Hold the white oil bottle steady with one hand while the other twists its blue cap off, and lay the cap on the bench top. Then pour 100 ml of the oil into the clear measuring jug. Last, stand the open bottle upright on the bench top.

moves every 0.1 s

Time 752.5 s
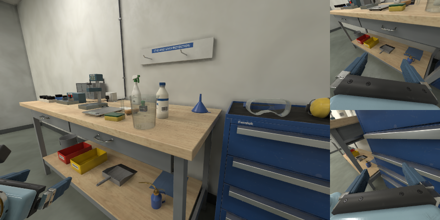C512 R623599295472524593596505528094e578552201 L421566321483537592596527506094e505560245

R499498500 L499499500
R499496500 L499497500
R499490500e500492500 L499491500e500492500
R499483500e500483500 L499484500e500483500
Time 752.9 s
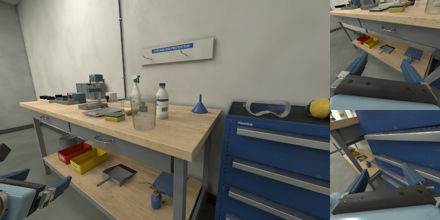C512 R623598295472524593596505528094e578553201 L421565321483537592596528506094e505561245

R499476500e500478500 L499477500e500478500
R500471500e498478499 L499472500e499477501
R500472499e499478499 L499473500e499478501
R499475499e499478499 L499476500e500478500
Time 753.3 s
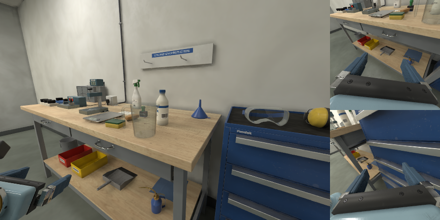C512 R623597295472524593596505528094e577553201 L421564321483537592596527506094e505561245

R499477500e500478500 L499478500e500478499
R499477500e500478500 L499477499e500478499
R499478500e500478501 L499478499e500478500
R499478500e500478500 L499478500e500478500
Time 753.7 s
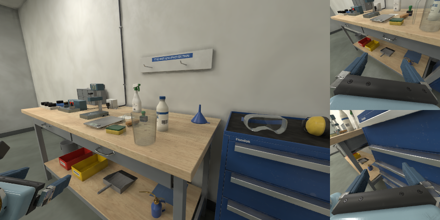C512 R623597295472524593596505528094e577553201 L421564320483537592596527506094e505561245

R499478500e501478500 L499479500e500478500
R499482500e502478501 L499483500e501479499
R499489500e502485502 L499490500e501485499
hold
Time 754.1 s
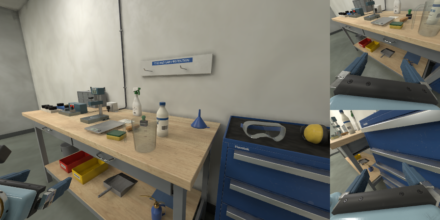C512 R623599295472524593596505528094e578552201 L421566321483537592596527506094e505560245

hold
hold
hold
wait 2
L499500501499501500500
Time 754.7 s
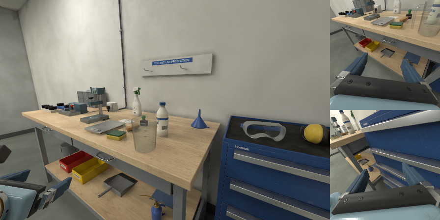C512 R623599296472524593596505528094e578552201 L421566321483537592596527506094e505560245

L499501506498502500500
L499504512497505501500e491494506
L500507518495508501500e486490510
L501510524493510501500e481487512
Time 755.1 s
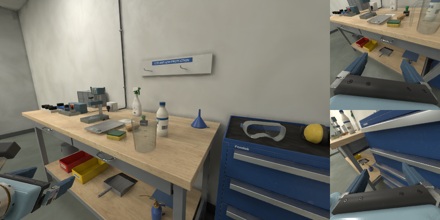C512 R623599295472524593596505528094e578552201 L421567325489541591596529499094e502558247

L502512531492513502500e475485514
L503513540493516505500e468485514
L503505550496518512500e463486508
L501487550504513519500e466492493
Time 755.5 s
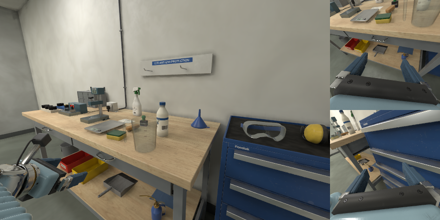C512 R623599295472524593596505528094e578552201 L423572341504549587590535476094e490552252

L500467542512507523500e473499479
L501451531518501523500e478504470
R500498499 L503440524522498523500e478507467
L506430518525496522500e475509466
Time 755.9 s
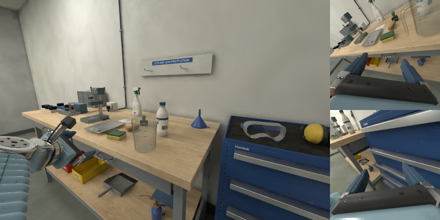C512 R623599295472524593596505528094e578552201 L424555356496531595572567482094e479552243

L509422511528495519500e470510467
L512419505530495514500e463510472
L514423505530495505500e455508481
L517433509528497493500
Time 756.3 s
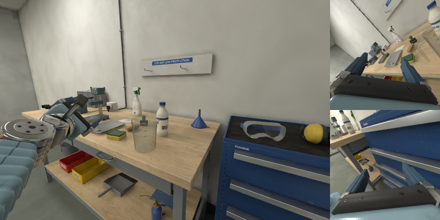C512 R623599295472524593596505528094e578552202 L429525361487491599558580515094e465555233

L519446513524499484500
L520460513519500479500e447502514
L522470511514501476500e449503520
L522482507509501474500e454503524
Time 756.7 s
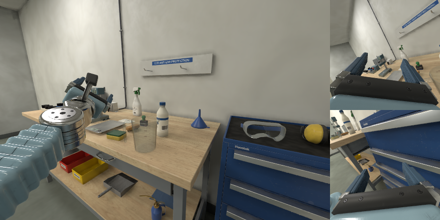C512 R623599295472524593596505528094e578552201 L437508367481469593576556534094e446556238

L523491505504502473500e462502527
L525500504499503473500e470501528
L526507503495503475500e478500528
L528513501492504478500e483500527
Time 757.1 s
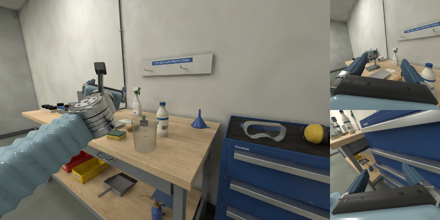C512 R623599295472524593596505528094e578552201 L448507369474478594592523531094e433556249

L529515498490504481500e487500525
L529516495490504485500e491500522
L528516494490504488500e494499519
L524514493490504491500e496499516
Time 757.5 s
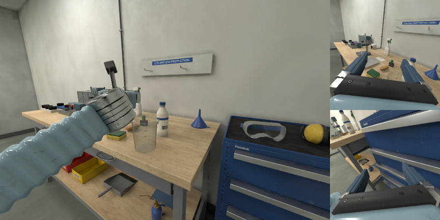C512 R623599295472524593596505528094e578552201 L460514367477497597597505523094e429556258

L520511493491503493500e498499513
L515509493494502495500e499500510
L509505495496502497500
hold
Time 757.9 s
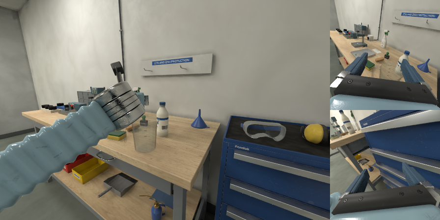C512 R623598295472524593596505528094e578552201 L467519365481508598598500519094e428556262

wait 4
L499498499
hold
L499498499
hold
hold
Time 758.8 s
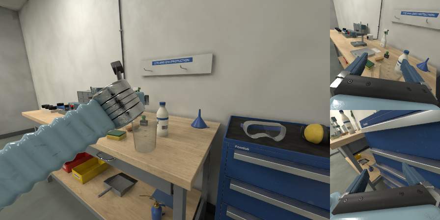C512 R623598295472524593596505528094e578552201 L467518364481509598598500519094e428556262

L503500503500499500500
L509502508499498500500
L518505515498497499500
L526506522497495498500
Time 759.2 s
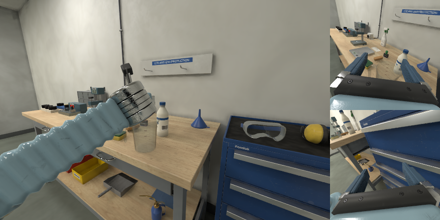C512 R623598295472524593596505528094e578552201 L472520369478511597598500522094e431554266

L534508529496494498500
L539510534495493498500
L541510536495493498500
L541510537496493498500
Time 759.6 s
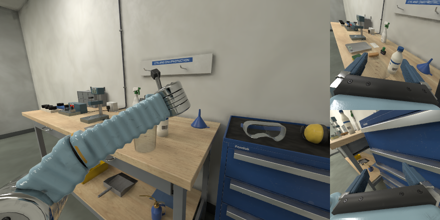C512 R623599295472524593596505528094e578552201 L488525383469519593595499532094e446550285

L539512536496493498500
L537515536496493498500
L533521537496493499500
L528526536496493499500
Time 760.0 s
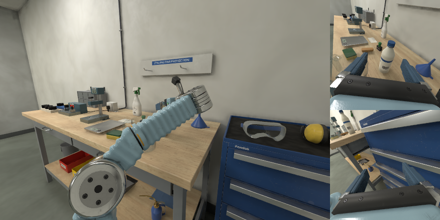C512 R623598295472524593596505528094e578552201 L503533398460526588591499541094e465554306

L519534531496493498500
L510539526496493498500
L500539518497493499500
L494537512497494499500
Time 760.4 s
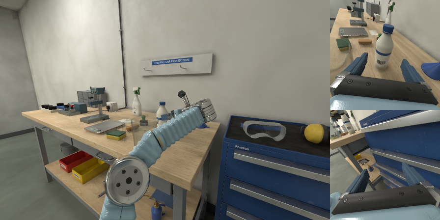C512 R623598295472524593596505528094e577552201 L507549408452532582586500550094e475560315

L491528505497496499500
L491517501498498499500
L495507499499499499500
hold
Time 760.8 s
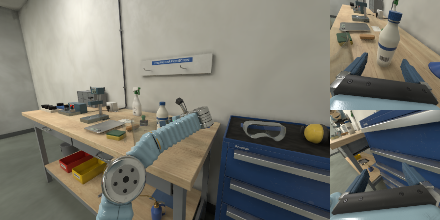C512 R623598295472524593596505528094e578552201 L504555409450534580585500553094e473560316

hold
hold
L497501504
L494504510
L488508519
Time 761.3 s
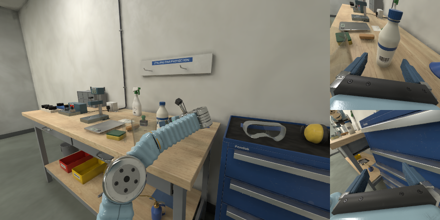C512 R623598295472524593596505528094e577552201 L503557411450534580585500553094e473561317

L484511526
L480515533
L479516535
L481514530
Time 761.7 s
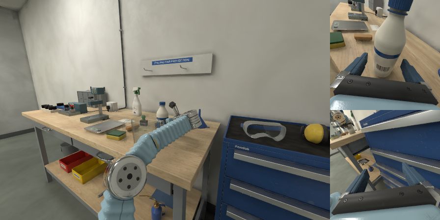C512 R623598295472524593596505528094e578552201 L496563424450535579585500553094e472564322

L485509523
L490505515
L494502508
L497500503
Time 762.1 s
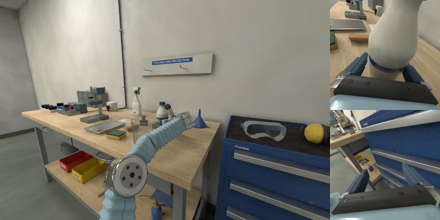C512 R623598295472524593596505528094e577552201 L492566431450534580585500553094e471566325

hold
hold
L499498499500500500460
L499498499500500500460
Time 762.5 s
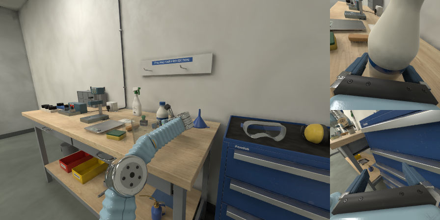C512 R623598295472524593596505528094e578552201 L492566431450534580585500553084e471566325

L499498500500500500460
L499499500500500500460
L499499499500500500490
L499499499500500500490
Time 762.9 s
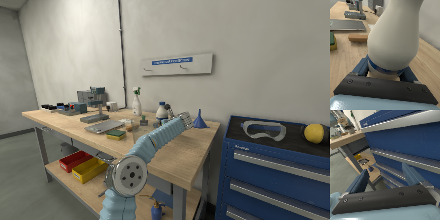C512 R623598295472524593596505528094e578552201 L492566432450534580585500553073e471567325

L499499499500500500490
hold
hold
hold
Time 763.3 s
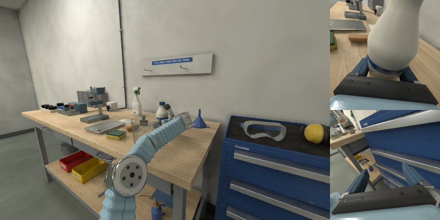C512 R623598295472524593596505528094e578552201 L491566432450534580585500553073e471566325

hold
hold
hold
R495496500500499499464 L500495499
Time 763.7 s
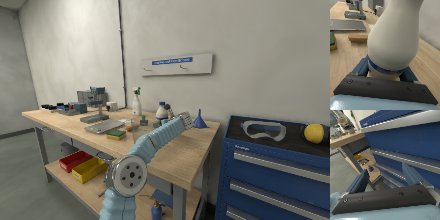C512 R623598295472524593596505528094e578552201 L491566432450534580585500553073e471567325

R490492501499498498500 L500492498
R481486502499497496500 L504486495502502501500
R474481504499496493500 L509482491503505503500
R466475504498494492500 L515480484504509504500
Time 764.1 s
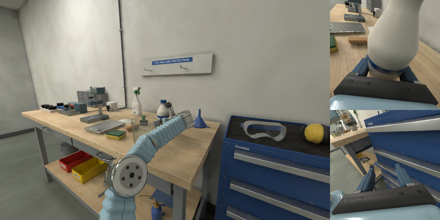C512 R616594296469527591595500532058e573551198 L494562430452532582586501551073e471565324

R460471505498493491500 L520481478504512506500
R458468505498492490500 L523483472505514508500
R458467505498492490500 L525486468506516509500
R458467505498492490500 L524488464505516509500
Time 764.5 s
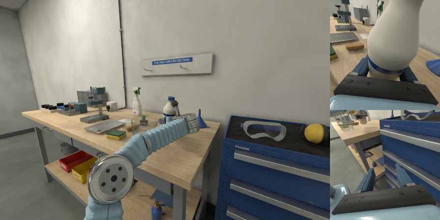C512 R599582299464534587590489542058e564551192 L503556419466521592594508533073e464558314

R457467505498491490500 L521490462504516509500
R457466505498491491500 L517492460504516510500
R458466504499491491500 L513493459504516511500
R458466504499490491500 L509495457504516511500
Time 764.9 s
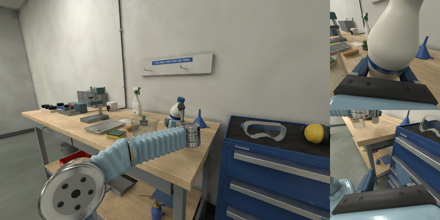C512 R582569301459542581582478553058e559552189 L510553403485511598597520512073e454553299

R459467504499490491500 L505496457503515512500
R457467505499490492500 L502498457502515512500
R457467505499490492500 L498499457502515513500
R457467506499490492500 L495500457501515513500
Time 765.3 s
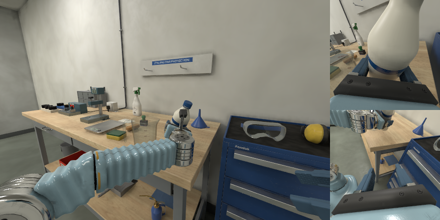C512 R565556304454550574570470564058e560551191 L512553386506506600593537493073e443550281

R458468506500490492500 L493501457501514513500
R457469506500490493500 L491501457501514514500
R455470507500489493500 L489502458500514514500
R454472508500489493500 L487502459500513514500
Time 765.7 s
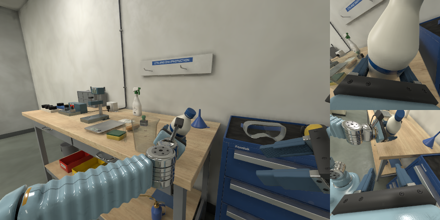C512 R547543307450556566557464574058e567550199 L509554368524507597581554476073e432554262

R454474509500489493500 L486502459500513515500
R455476508500489493500 L484502460499512516500
R457477510501489494500 L484502461499512515500
R460481512501491495500 L485502464499511514500
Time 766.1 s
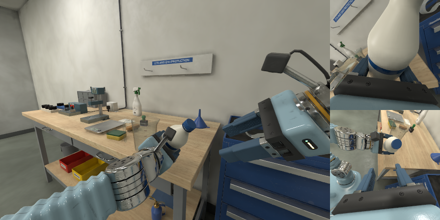C512 R529534311446562557540459582058e581551222 L502556352538514591562569463073e419564249

R464487511500492496500 L487502470498509512500
R474492508500494497500 L490501478498506509500
R484495505501497498500 L494499486499504506500
R493497501501499499500 L498498493
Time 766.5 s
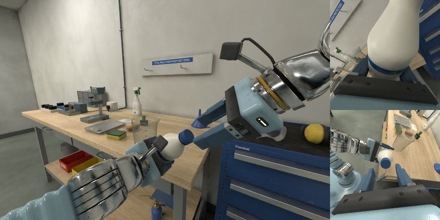C512 R518530314444564552531458585058e577552238 L498558342545521587548576456073e409572250

R498498499 L499497497500501502500
hold
L500498499500500500500
hold
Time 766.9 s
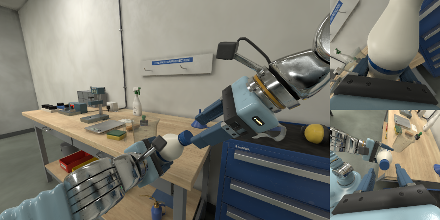C512 R517530315444564552531457585058e577552239 L498558342545522586547577456073e409572251

hold
hold
hold
R500497498 L501497498
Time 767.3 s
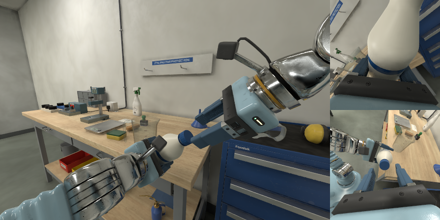C512 R517530315444564553531457585058e577552239 L498558342545522586547576456073e409572250

R501497497
hold
L501498499
hold
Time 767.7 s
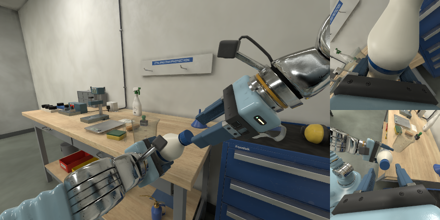C512 R517530314444564553531457585058e577552239 L498557342545522586547576456073e409572251

R500499499
R498500500
R496503502
R493507506
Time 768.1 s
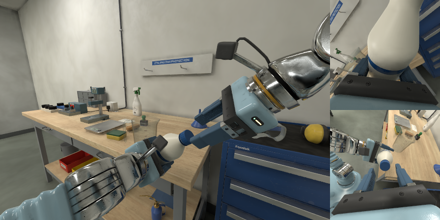C512 R516530315444564552531457585058e577552239 L498557342545522586547576456073e409572251

R489512510
R488513510
R491509507
R495504503
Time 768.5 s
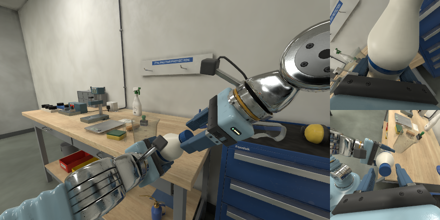C512 R512536319444564552531457585058e577553240 L498557342545522586547576456073e409572250

R498501501
hold
hold
R500498498500500500460
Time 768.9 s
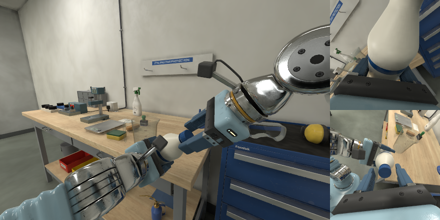C512 R512536320444564552531457585058e577553240 L498557342545522586547576456073e409572251

R499499499500500500460
R499499499500500500460
R500499499500500500465
hold
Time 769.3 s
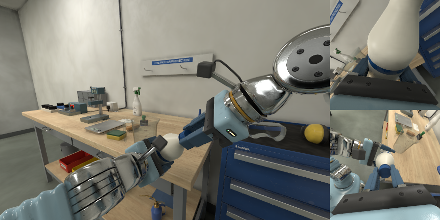C512 R511536320444565552531457585032e577553241 L498557342545522586547576456073e409572251

hold
hold
hold
R500499499506494495500
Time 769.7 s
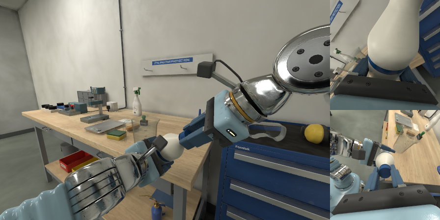C512 R511536320444564552531457585032e577553240 L498557342545522586547576456073e409572251

R500499499512486489500
R500499499521475480500e505503508
R500499499528467474500
R501499499532463470500
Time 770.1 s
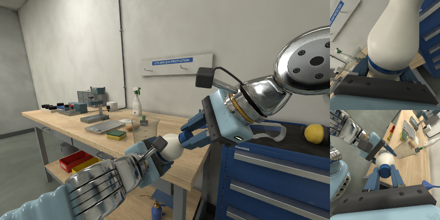C512 R511537319444564552493433574032e579554242 L498558342545522587548576456073e409572250

R501498499532463470500
R500498499532463470500e504506512
R500498499532464471500
R500499499532463471500
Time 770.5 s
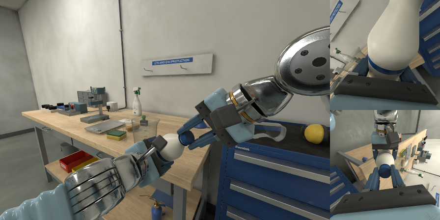C512 R512536319444565552435427521032e580556246 L498558342545522586547576456073e409572250

R500498499532463470500
R500498499532464471500
R500498499532464471500e503506512
R500498499533463470500
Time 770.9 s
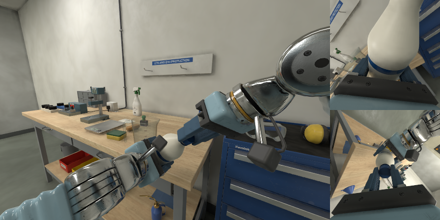C512 R512536319444565552418466454032e581558250 L498557342546522586547576456073e409572250

R500498499532463471500
R500498499532463471500
R500498499532463471500
R500498499532463471500e500506512
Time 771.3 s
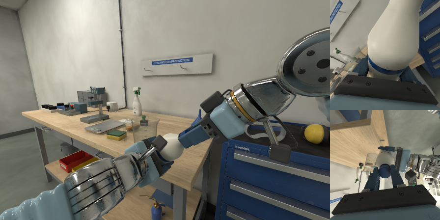C512 R512536319444565552452526416032e582560254 L498558342545522586547576456073e409572250

R499498499533463470500
R499498499532463471500
R499498498532463471500
R500498498532464471500e500506511
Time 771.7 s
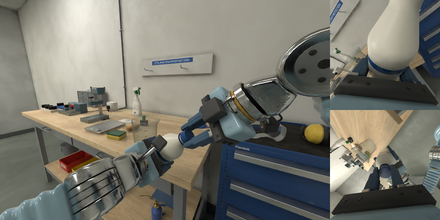C512 R512536319444565552516570430032e582561258 L498557342546522586547576456073e409572250

R500498498532463471500
R500498499532463471500
R499498499532463471500
R499498498532463471500
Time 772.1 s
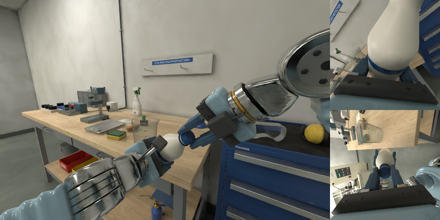C512 R512536319444565552570570487032e581564262 L498558342546522586547576456073e409572250

R500498498530466473500e498505509
R501498498520478482500
R502496497508491493500
R503494495
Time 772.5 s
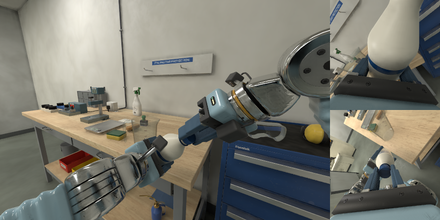C512 R512535319444564553583547530032e581565264 L498557342545522586547576456073e409572250

R505492493
R507490492
R508489491
R507490491
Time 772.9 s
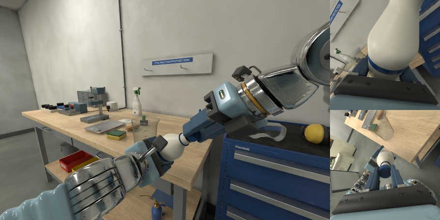C512 R515532316444564552583547530032e580563262 L498557342545522586547576456073e409572250

R506493493
hold
R501497498
hold
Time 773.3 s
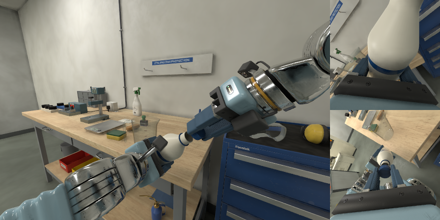C512 R516531315444564552583548530032e580562261 L498557342545522586547576456073e409572250

hold
hold
R501502502500500499500 L496495502500498500500
R501507507500501497500 L490492506499496500500
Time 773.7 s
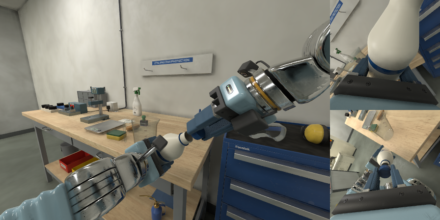C512 R516531315444565552583547530032e580562261 L498557342545522587547576456073e409572250

R500514515499502495500 L480488513497492500500
R499520522498504494500 L471484519496488500500
R500526531497505492500 L461481525494484500500
R500530537497505491500 L455480528494482500500
